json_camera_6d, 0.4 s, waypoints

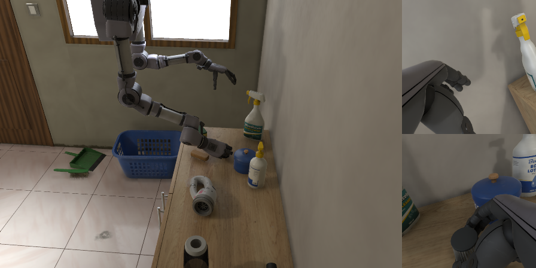R 117 73 1563, 40 22 89, 84 30 -45, 45, tips 15 14 124, 23 73 125, 5 77 125, -11 40 66, -27 37 59. L 135 -279 1802, 31 88 35, -94 22 27, 96, tips 15 12 123, 26 -105 124, 5 -106 125, -16 -106 122, -40 -102 103. Base. Camera 956, 1 -84 -55
{"right": {"position": [0.117, 0.073, 1.563], "rotation": [0.367, -0.928, 0.066, 0.839, 0.299, -0.455], "gripper": 0.045, "thumb": [0.015, 0.014, 0.124], "index": [0.023, 0.073, 0.125], "middle": [0.005, 0.077, 0.125], "ring": [-0.011, 0.040, 0.066], "little": [-0.027, 0.037, 0.059]}, "left": {"position": [0.135, -0.279, 1.802], "rotation": [-0.162, 0.417, -0.894, -0.936, 0.223, 0.273], "gripper": 0.096, "thumb": [0.015, 0.012, 0.123], "index": [0.026, -0.105, 0.124], "middle": [0.005, -0.106, 0.125], "ring": [-0.016, -0.106, 0.122], "little": [-0.040, -0.102, 0.103]}, "base": [0.000, 0.000, 0.000]}

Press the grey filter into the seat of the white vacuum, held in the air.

{"right": {"position": [0.117, 0.055, 1.553], "rotation": [0.320, -0.945, 0.064, 0.861, 0.262, -0.437], "gripper": 0.025, "thumb": [0.018, 0.050, 0.115], "index": [0.022, 0.054, 0.121], "middle": [0.005, 0.058, 0.120], "ring": [-0.011, 0.040, 0.061], "little": [-0.027, 0.037, 0.057]}, "left": {"position": [0.135, -0.279, 1.802], "rotation": [-0.162, 0.417, -0.894, -0.936, 0.222, 0.273], "gripper": 0.096, "thumb": [0.015, 0.012, 0.123], "index": [0.026, -0.105, 0.124], "middle": [0.005, -0.106, 0.125], "ring": [-0.016, -0.106, 0.122], "little": [-0.040, -0.102, 0.103]}, "base": [0.000, 0.000, 0.000]}
